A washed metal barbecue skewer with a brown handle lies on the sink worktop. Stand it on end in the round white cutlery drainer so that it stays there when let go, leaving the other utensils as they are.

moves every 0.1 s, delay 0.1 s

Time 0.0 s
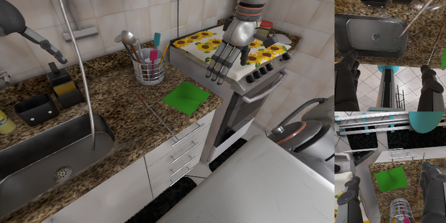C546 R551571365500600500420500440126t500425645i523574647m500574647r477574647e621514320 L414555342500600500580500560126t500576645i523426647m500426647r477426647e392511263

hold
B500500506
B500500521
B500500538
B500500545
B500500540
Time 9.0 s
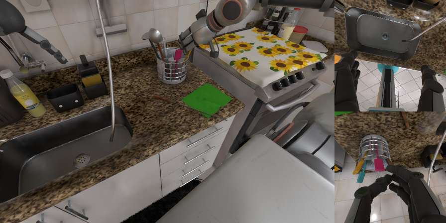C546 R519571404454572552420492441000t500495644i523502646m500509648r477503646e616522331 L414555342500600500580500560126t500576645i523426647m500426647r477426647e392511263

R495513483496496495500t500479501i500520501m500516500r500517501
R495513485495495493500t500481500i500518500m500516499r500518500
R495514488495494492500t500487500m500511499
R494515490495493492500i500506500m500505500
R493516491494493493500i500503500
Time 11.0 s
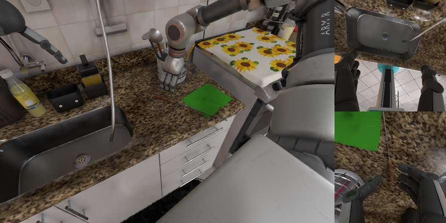C546 R505608391492600505452501412035t500473645i523525647m500525647r477525646e577511354 L414555342500600500580500560126t500576645i523426647m500426647r477426647e392511263

R497509502499497497500
R499503501
R500500500
hold
hold
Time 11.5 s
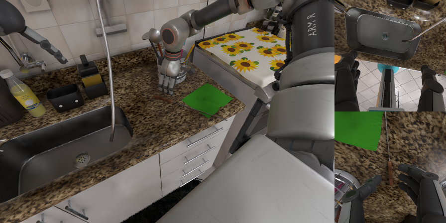C546 R504611392496600503455500411035t500473645i523525647m500525647r477525646e571513357 L414555342500600500580500560126t500576645i523426647m500426647r477426647e392511263

R497507502
R492516504
R490523505
R491527505499501500500
R494527504
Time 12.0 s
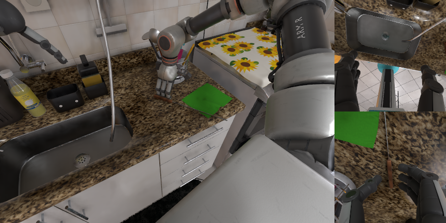C546 R501619394496600502455500411035t500473645i523525647m500525647r477525646e567516359 L414555342500600500580500560126t500576645i523426647m500426647r477426647e392511263

R497524502500500501500t500501500i500498500m500498500r500499500
R498518500t500505500i500495500m500494500r500495500
R499513500e500508503
R500507500i500496500
Ri500499500r500499500
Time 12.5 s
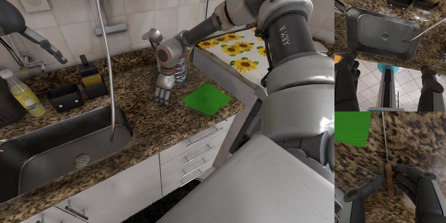C546 R499629394495600502454499411026t500476645i523521646m500520647r477521646e562522363 L414555342500600500580500560126t500576645i523426647m500426647r477426647e392511263

Rt500509497i500495499m500495498r500496499
Rt500516494i500491497m500491497r500492497
Rt500517494i500490497m500490497r500491497
Rt500518492i500489497m500489497r500489497
Rt500520490i500488496m500487495r500488496
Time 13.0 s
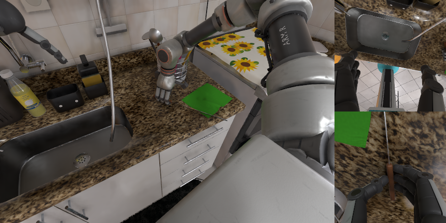C546 R499630394495600502454499411008t500488641i523514644m500514645r477514644e562523363 L414555342500600500580500560126t500576645i523426647m500426647r477426647e392511263

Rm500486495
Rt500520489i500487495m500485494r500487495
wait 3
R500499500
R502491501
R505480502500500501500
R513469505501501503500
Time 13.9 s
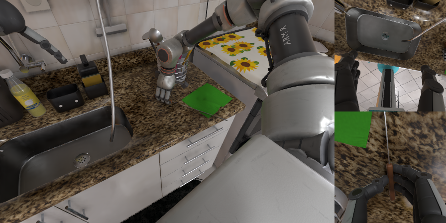C546 R500628395495600502454499411006t500489641i523512645m500512645r477513645e563522362 L414555342500600500580500560126t500576645i523426647m500426647r477426647e392511263

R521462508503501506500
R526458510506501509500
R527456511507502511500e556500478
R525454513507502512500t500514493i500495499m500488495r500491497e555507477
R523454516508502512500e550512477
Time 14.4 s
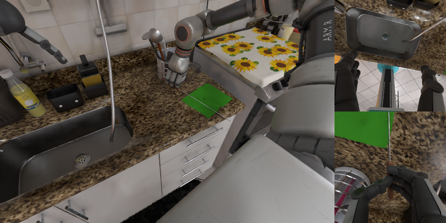C546 R510607399482598510453500412000t500496638i523502640m500510645r477509644e586517353 L414555342500600500580500560126t500576645i523426647m500426647r477426647e392511263

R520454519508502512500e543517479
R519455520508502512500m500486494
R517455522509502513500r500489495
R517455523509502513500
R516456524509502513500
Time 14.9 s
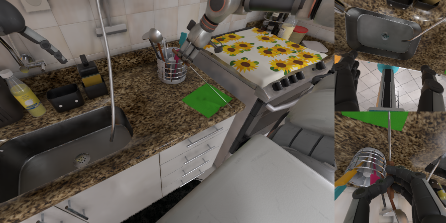C546 R521581410459588526449502414000t500498638i523500641m500512646r477510645e609527342 L414555342500600500580500560126t500576645i523426647m500426647r477426647e392511263

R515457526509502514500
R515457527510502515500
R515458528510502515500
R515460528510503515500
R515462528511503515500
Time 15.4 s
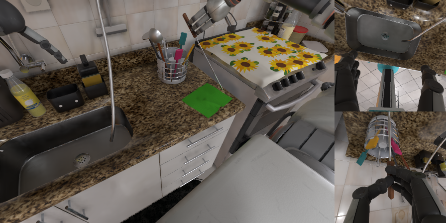C546 R530557424439568542446503416000t500498638i523500641m500512646r477510645e616539338 L414555342500600500580500560126t500576645i523426647m500426647r477426647e392511263

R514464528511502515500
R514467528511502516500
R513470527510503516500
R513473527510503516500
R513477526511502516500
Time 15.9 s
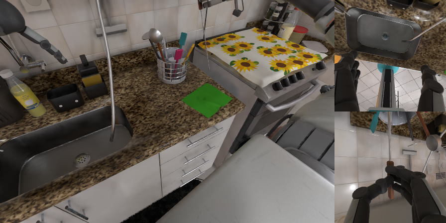C546 R538537440426538555441503419000t500498638i523500641m500512646r477510645e617544338 L414555342500600500580500560126t500576645i523426647m500426647r477426647e392511263

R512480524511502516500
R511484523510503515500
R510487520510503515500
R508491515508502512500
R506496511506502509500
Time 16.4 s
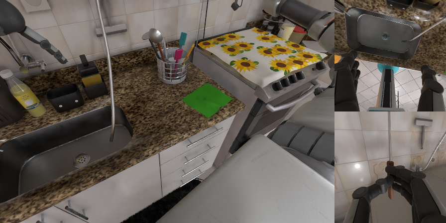C546 R544525453422505562438501422000t500498638i523500641m500512646r477510645e616546340 L414555342500600500580500560126t500576645i523426647m500426647r477426647e392511263

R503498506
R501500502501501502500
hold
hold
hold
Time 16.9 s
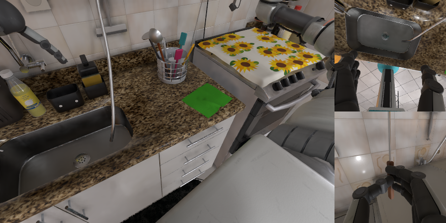C546 R546524456423495564436500423000t500498638i523500641m500512646r477510645e616547340 L414555342500600500580500560126t500576645i523426647m500426647r477426647e392511263

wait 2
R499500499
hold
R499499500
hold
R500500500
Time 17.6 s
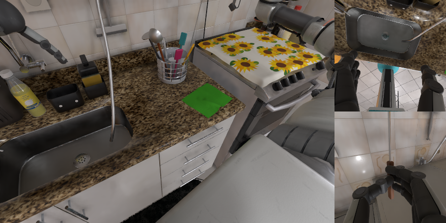C546 R546524456423495564436500423000t500498638i523500641m500512646r477510645e616547340 L414555342500600500580500560126t500576645i523426647m500426647r477426647e392511263

R500500500499500501500
R500500499498500502500
R500501499496500502500
R500502498494499503500
R499506498493499505500
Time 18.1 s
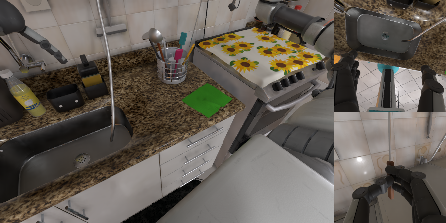C546 R546524456423496564436494423000t500498638i523500641m500512646r477510645e616547340 L414555342500600500580500560126t500576645i523426647m500426647r477426647e392511263

R499513497492500506500
R499520496493500506500
R499526496497500505500
R499530496499501503500
R499533496500501502500
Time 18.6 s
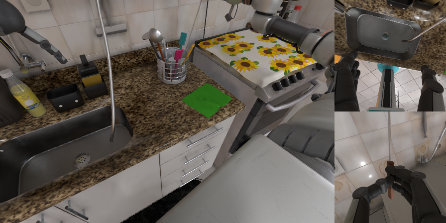C546 R545534454423495564438480424000t500498638i523500641m500512646r477510645e618552338 L414555342500600500580500560126t500576645i523426647m500426647r477426647e392511263

R499534496501500502500
R499534497501500503500
R499533498500501503500
R499532499500501503500e502510496
R499531499500501503500e501508498
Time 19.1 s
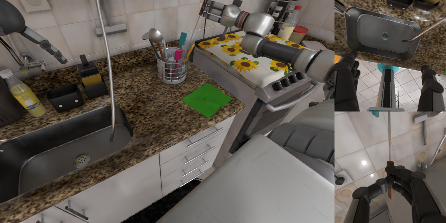C546 R545553452425490565438477425000t500498638i523500641m500512646r477510645e620561335 L414555342500600500580500560126t500576645i523426647m500426647r477426647e392511263

R499526499500501502500
R499520500500501502500
R500515500
R500510500
hold
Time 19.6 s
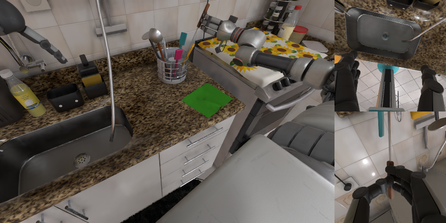C546 R545564452426487566438475425000t500498638i523500641m500512646r477510645e620565334 L414555342500600500580500560126t500576645i523426647m500426647r477426647e392511263

hold
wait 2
Rt500506497i500504502m500491496r500494497
R500500500t500491503i500515504m500502499r500504500
R500500500500500501500t500477506i500522505m500512500r500514501
Rt500474507i500520505m500515501r500516502
